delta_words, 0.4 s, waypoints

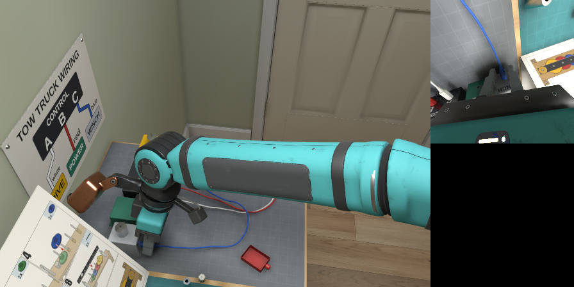R -137 749 424, -21 96 -18, -15 -22 -96, 26. Camera 780, 0 73 69, 100 0 0

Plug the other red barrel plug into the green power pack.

R right 20 up 30 away 30 tipaway 0
